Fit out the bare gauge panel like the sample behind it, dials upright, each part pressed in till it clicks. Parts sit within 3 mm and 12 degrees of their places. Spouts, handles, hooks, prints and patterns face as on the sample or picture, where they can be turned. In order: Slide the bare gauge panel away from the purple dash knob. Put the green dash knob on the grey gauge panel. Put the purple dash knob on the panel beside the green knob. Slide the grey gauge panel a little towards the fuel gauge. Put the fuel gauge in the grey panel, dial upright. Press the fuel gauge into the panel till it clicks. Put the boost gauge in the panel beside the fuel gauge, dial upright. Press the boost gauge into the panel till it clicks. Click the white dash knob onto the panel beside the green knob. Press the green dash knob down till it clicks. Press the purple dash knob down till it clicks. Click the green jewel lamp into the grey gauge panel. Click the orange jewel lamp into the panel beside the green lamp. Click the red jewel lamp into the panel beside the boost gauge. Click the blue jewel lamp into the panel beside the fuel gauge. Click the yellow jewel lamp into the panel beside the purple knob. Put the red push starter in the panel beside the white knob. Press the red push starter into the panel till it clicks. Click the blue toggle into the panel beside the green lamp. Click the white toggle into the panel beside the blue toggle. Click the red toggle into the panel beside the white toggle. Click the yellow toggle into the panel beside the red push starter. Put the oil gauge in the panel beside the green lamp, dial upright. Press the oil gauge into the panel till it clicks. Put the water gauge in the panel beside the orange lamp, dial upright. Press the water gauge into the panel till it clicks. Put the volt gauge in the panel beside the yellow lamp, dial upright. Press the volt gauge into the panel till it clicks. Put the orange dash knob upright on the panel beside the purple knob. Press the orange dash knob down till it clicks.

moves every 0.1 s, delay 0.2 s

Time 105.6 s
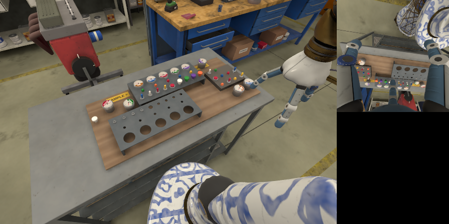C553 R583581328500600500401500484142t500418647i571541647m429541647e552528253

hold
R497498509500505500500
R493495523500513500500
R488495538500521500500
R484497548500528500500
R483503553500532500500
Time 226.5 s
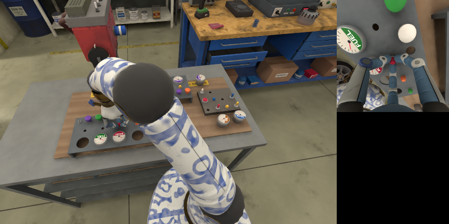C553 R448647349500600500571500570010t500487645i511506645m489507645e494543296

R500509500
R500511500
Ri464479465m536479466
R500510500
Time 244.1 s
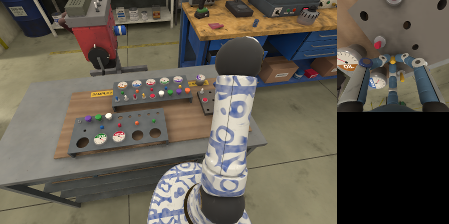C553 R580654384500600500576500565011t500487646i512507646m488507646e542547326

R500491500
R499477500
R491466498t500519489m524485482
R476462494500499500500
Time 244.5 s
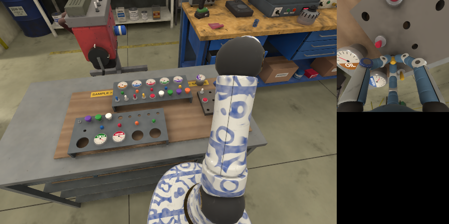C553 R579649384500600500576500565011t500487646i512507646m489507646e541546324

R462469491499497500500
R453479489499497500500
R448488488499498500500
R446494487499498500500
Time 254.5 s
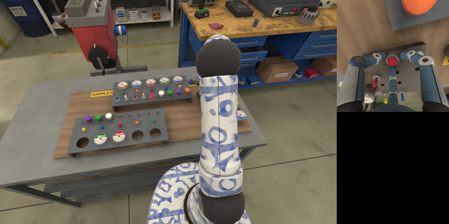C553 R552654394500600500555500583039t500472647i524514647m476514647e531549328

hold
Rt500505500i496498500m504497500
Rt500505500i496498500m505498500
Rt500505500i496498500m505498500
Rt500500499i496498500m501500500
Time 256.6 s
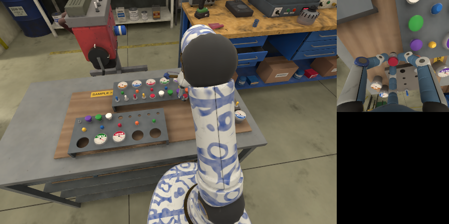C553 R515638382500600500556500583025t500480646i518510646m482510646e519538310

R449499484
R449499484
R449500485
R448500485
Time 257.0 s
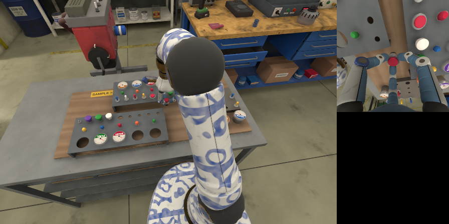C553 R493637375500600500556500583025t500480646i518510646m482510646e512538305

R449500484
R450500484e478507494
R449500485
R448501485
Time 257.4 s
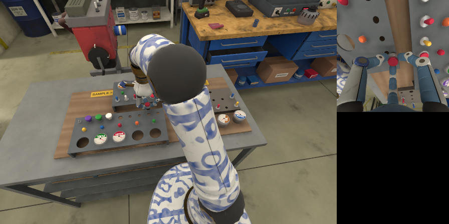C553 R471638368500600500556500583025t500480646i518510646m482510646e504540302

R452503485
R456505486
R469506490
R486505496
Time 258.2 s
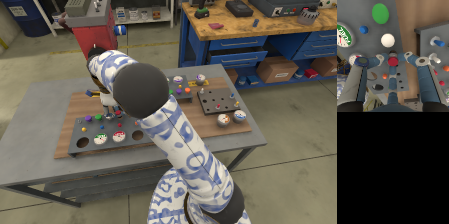C553 R446641360500600500556500583025t500480646i518510646m482510646e492546301

hold
hold
R501504500
R501508500
R501510500
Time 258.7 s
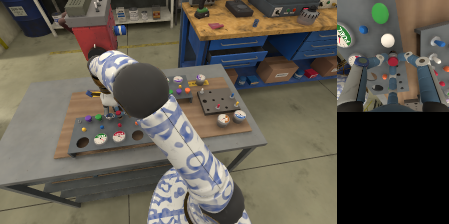C553 R446642360500600500555500583025t500480646i518510646m482510646e492546301

R500511500
R500509500
R500506500
R500503500m519488489
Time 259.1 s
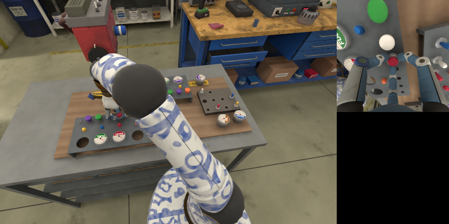C553 R446646360500600500556500583025t500480646i518510646m482510646e491547302

hold
hold
hold
Rt500508497i490495496m510494496
Rt500500499i499500500m501500500
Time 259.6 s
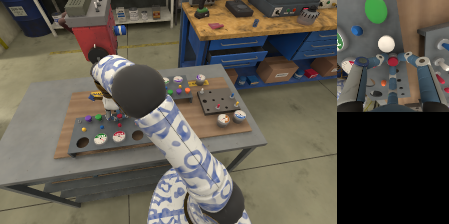C553 R446647360499600500555500583025t500480646i518510646m482510646e491548302

Rt500499500i501500500m499500500
Rt500498500i501500500m499501500
Rt500498500i502501499m499501499
Rt500498500m498501500
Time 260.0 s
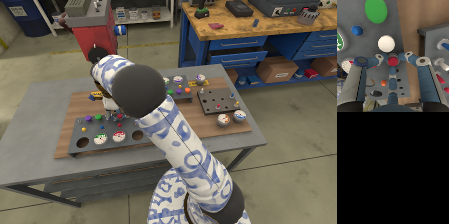C553 R446647360499600500555500583029t500478646i520511646m480511647e491548302

Rt500498500i502501500
Rm498501500
R501494500t500498500m498501500
R501485500i501501500
R500484500m499501500
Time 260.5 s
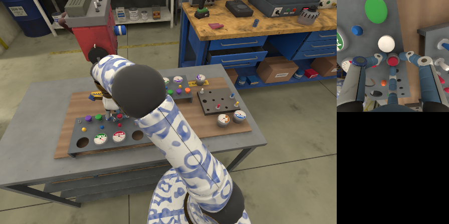C553 R446647360500600500555500583034t500475646i522512646m479512647e491547302

R500491500i501501500
R500498500
hold
hold
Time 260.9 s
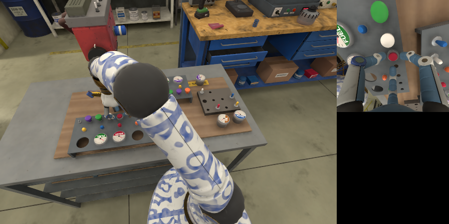C553 R446642360499600500555500583037t500474646i523513646m477513647e493546301

Rt500505500i496498500m505497500
Rt500511500i491495500m510494500
R500501500t500512500i490495500m510494500
Rt500508500i490495500m506496500
Rt500504498i495497498m506497497
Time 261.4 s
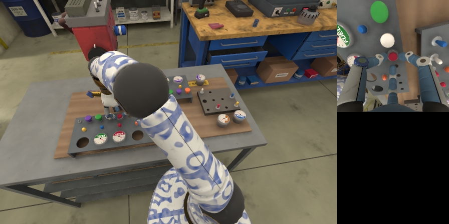C553 R446642360499600500556500583020t500483647i517510647m484509647e492546302

Rt500501500i499499500m502499500
Rt500501499i499499499m502499499
Rt500506498i492495496m508495496
Rt500501501i500500501m501500501
Rt500501500i498499499m502499499
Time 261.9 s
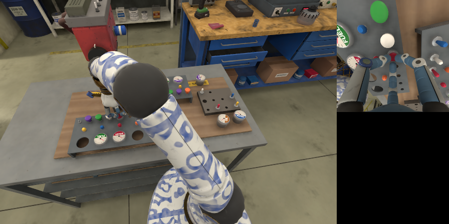C553 R446642360499600500555500583008t500488645i510506645m490506645e492546302

Rt500506497i493496496m508496496
Rt500501500i499500500m501499500
Rt500505498i494496497m506496497
Rt500505498i493497497m507496496
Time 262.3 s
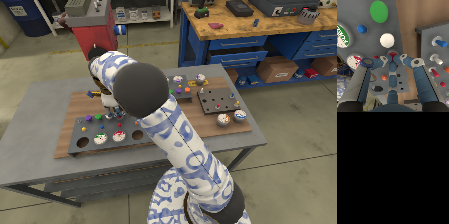C553 R446642360499600500555500583000t500491644i507504643m494504644e492546302

Rt500497501i503502502m496502502
R500500500t500496502
R500501500
hold
R500502500
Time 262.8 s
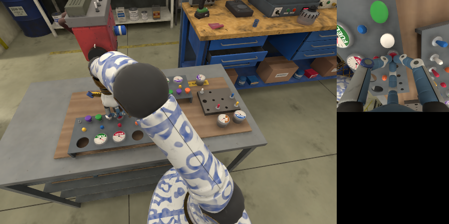C553 R446642360499600500556500583007t500488646i510505646m490505646e492546302

R500505500
R500508500500500499500
R500510499
R500511499i500501501m500501501
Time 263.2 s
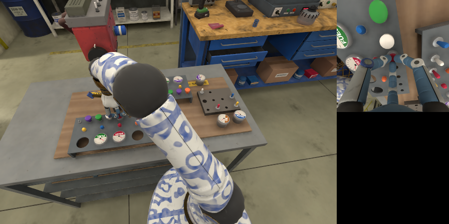C553 R446643361500600501556500583008t500488647i510505646m490505646e491547302

hold
Rt500505498i496499499m504499499
Rt500510495i489495494m511495494
Rt500515491i483491489m517491489
R502503501499500500500t500513493i488493492m515492491
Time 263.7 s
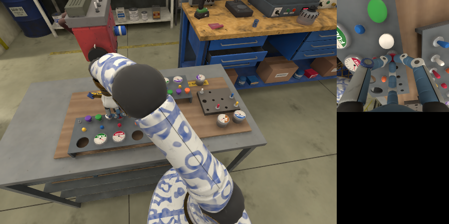C553 R446644361500600501556499583004t500489646i507504644m490505645e491547302

R507492503t500505497i499500499m506495497
R521484507500501500500t500495501i508506504m495503502
R539485510500502500500t500492502i511508505m492505503
R549491513500503500500
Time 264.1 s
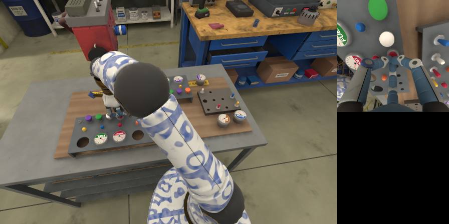C553 R452640362500600500556500583004t500489645i507503643m491505644e494545302

R552496514500503500500m495503502
R552498514500503500500
R553499514500503500500
R552500514500503499500
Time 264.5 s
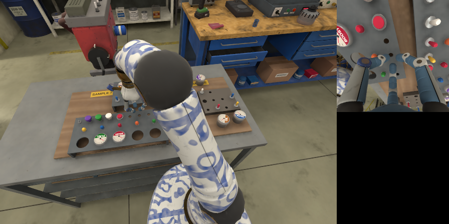C553 R475638368499600500560500580018t500483647i515508646m486508646e505539302

R551500514500503499500
R552500514500503499500
R552499514500503500500
R552499514500503500500
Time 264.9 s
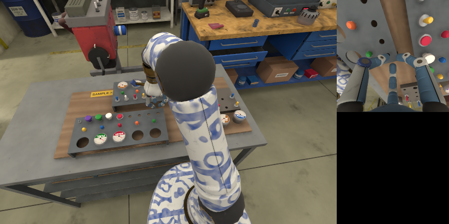C553 R495638374500600500563500578019t500483647i515509647m485508647e513537304

R552500513500503500500
R552501513500503499500
R551500514500503499500
R551500514500502500500
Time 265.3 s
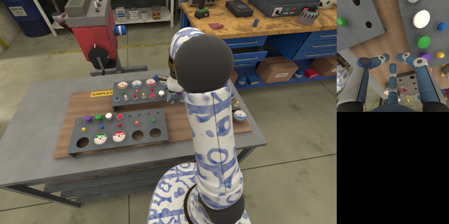C553 R517638380500600500567500575019t500483647i515509647m485508647e520537309

R552500514501503500500
R552500514501503500500e512507515
R552500514500503499500
R552500514500503499500
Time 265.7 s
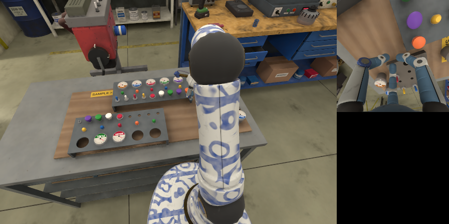C553 R540638386499600500570501572019t500483647i515509647m485508647e526540315

R552500514500503500500
R552500514501503500500
R552501514501503500500
R552502513500503499500
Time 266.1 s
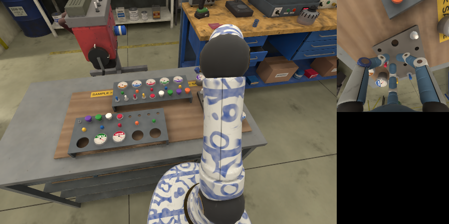C553 R562639393499600500573501569019t500483647i515509647m485508647e534545323

R552504514500503499500
R546508513501502500500
R536514509501502500500
R523514505
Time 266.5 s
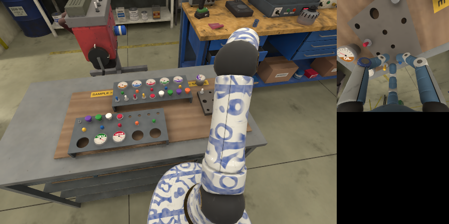C553 R586641399499600499576501565019t500483647i515509647m485508647e545554332

R509508503
hold
R499500500
R500500500
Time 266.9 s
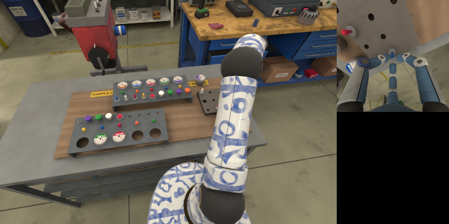C553 R590644401500600500576501565019t500483647i515509647m485508647e549558335

hold
hold
R499506499
R499513499
R499516500
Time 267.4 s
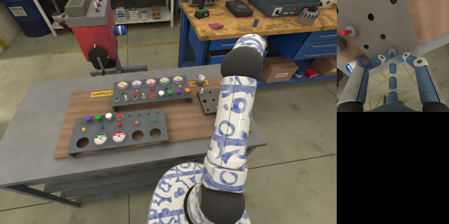C553 R590645401500600500576500565019t500483647i515509647m485508647e549558335

R500514500
R500509500
hold
hold
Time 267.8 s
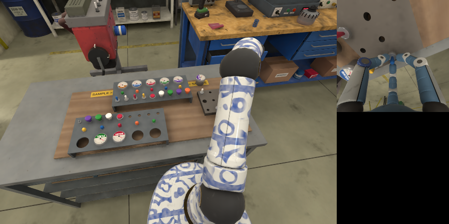C553 R590651400500600500576500565019t500483647i515509647m485508647e549560336

hold
Rt500506500i496498500m504498500
hold
Rt500506500i496498500m504497500
Rt500506500i495497500m505497500
Rt500506500m505497500
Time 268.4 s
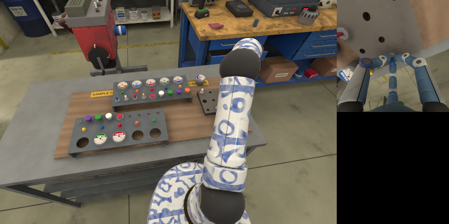C553 R590651401500600500576500565011t500488647i512507647m488507647e549560336

Rt500501500i495497500m501500500
Rt500506496i494496496m507496496
Rt500514491i484491489m517490488
Rt500520487i478487482m524486482
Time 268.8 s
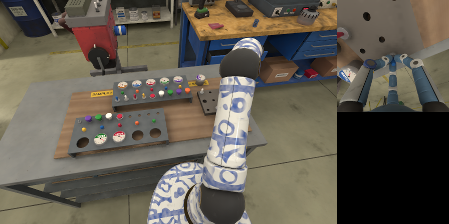C553 R589651401500600500576500565006t500490648i510505648m490506647e549560336

Rt500516491i482490487m519489487
R500492500
R499477500i482489487m520488486
R489467496t500516491i481489487
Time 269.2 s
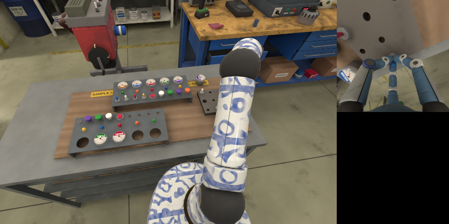C553 R589651400500600500576500565003t500492646i509505646m491505646e549559336

R473466491i481489486m521488485
R459473487t500517490i479488485m522487484
R452482485t500519488i477487482m524486481
R447490484t500520487i476486481m526485480
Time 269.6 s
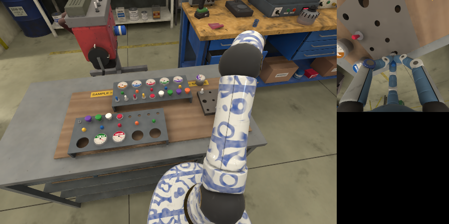C553 R582638398500600500576500565003t500492646i509505646m491505646e542550329

R446496483
R446499483
R447499483499500500500t500520488
R447499483
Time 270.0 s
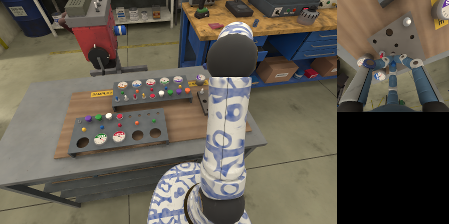C553 R559635391500600501576499565003t500492646i508505646m491505646e532541318

R447500483
R446500483e481492482
R447500483
R448500484
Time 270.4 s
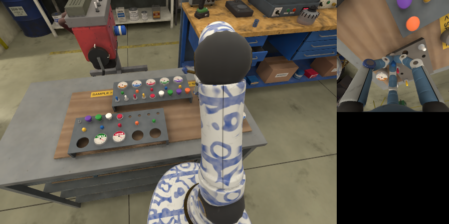C553 R536635383500600500576500565003t500492646i508505646m491505646e524536309

R448499484
R447500483
R447501483
R450502484
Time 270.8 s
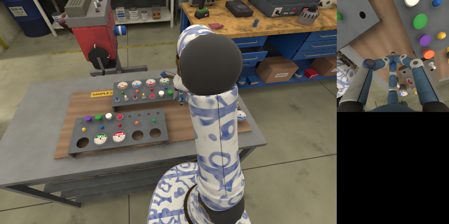C553 R510635374500600500576500565003t500492646i508505646m491505646e518535302

R455505486500500500500
R466506490
R485505495
R497504499
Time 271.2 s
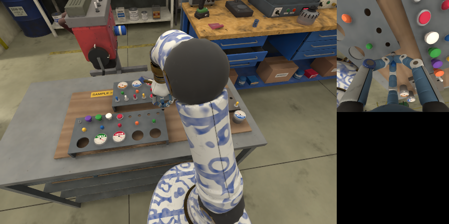C553 R493636369500600501576499565003t500492646i509505646m491505646e512535299

hold
R500501500
hold
hold
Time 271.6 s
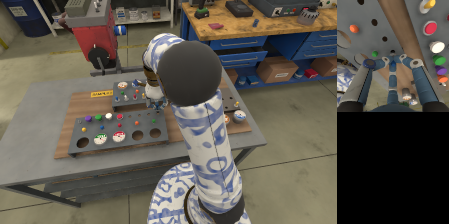C553 R490638368500600500576500565003t500492646i509505646m491505646e512535300

hold
R501502500t500528480i467482469m534480467
R501505499t500531477i464480464m537478462
R500506499i464480463m537478461
R500507499i464479463m538478461
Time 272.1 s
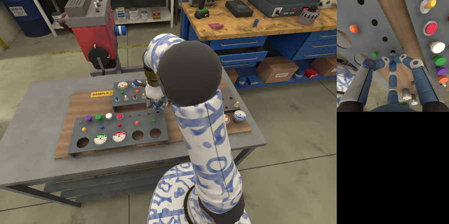C553 R491639368500600500576500565002t500492646i508505646m491505646e512536300

R500510500
R500512500
R500511500
R500508500
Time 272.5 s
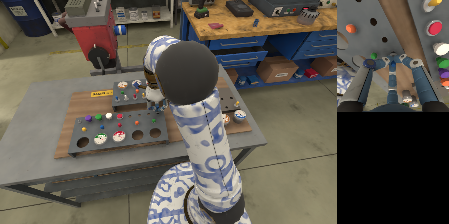C553 R491643368500600500576500565002t500493646i508505645m491504646e510537302

R500506500
R500507500
R500510500
R501511500t500531476m537479462
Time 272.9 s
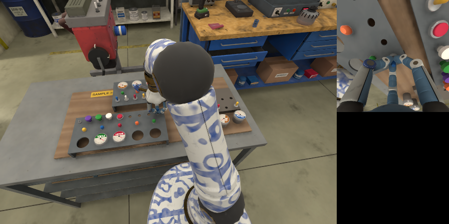C553 R490645368500600501576500565002t500493646i508505645m491504646e510537303

R501512500
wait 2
R501509500t500517490i479487485m522488485
R501506500t500500501i499500500m501500500
R501503500t500499500i501500500m499500500
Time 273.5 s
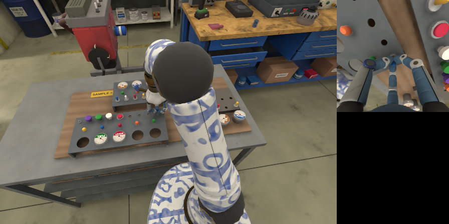C553 R490645368500600501576500565002t500493645i508505645m491505645e510537303

R501501500t500499500i501501500m499501500
R501499500t500499499i501501500m499501500
R501496500t500498499i502502500m498501500
R502484501t500494499i505503500m495503500
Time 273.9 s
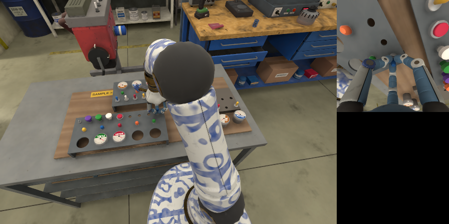C553 R491645367500600500576500565007t500490646i511506646m489506646e510537302

R505473503t500493499i505503500
R519474513t500493500m497502501
R534481523t500497501i501500501
R543489529t500500501
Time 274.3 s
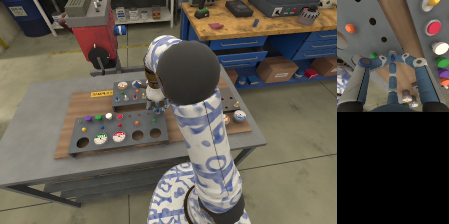C553 R494636370500600501576500565019t500483645i515509646m485508646e513535301

R544494530
R545497531
R545500530
R544500530
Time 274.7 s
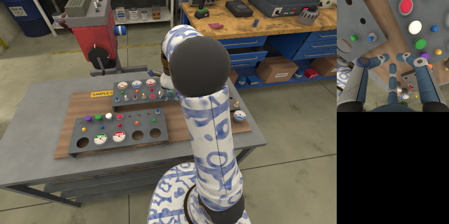C553 R513633383500600500576500565019t500482646i515509647m485508647e518538308

R544500530
R544502530
R545505530
R543510529
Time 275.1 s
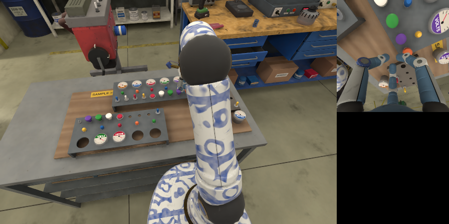C553 R529633395500600500576500565019t500483646i515509647m485508647e523544320

R540515527501501500500
R531522520e511523523
R518526512
R507518505
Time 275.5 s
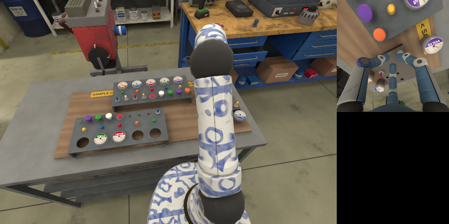C553 R548640408500600499577500564019t500483646i515509647m485508647e529554332

R502507501
R500501500
R499500500500500500500
hold
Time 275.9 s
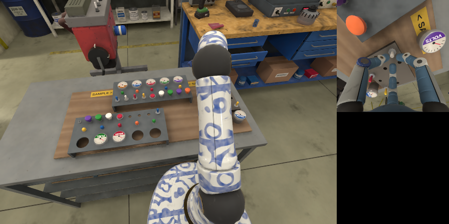C553 R550644409500600500577500564019t500483646i515509647m485508647e530556334

hold
R499506500
R498513500
R498516500
